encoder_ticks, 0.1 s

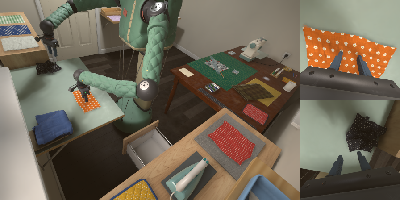R joints 52 56 -68 115 65 -87 29, 672 -281 963, 6 1 -100, 45 -89 2, 44. L joints 55 46 -89 111 58 -77 69, 611 169 813, 0 0 -100, 1 -100 0, 44. Torso joints 837. Base. Camera 837 1038 1663, -53 -50 -69, -78 61 16
2644,2687,1273,3361,2785,1059,2377,44,2675,2575,1036,3317,2708,1174,2837,44,837,0,0,2048

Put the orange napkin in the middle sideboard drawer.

2644,2687,1273,3360,2785,1059,2377,44,2674,2574,1036,3313,2708,1176,2836,44,836,0,0,2048
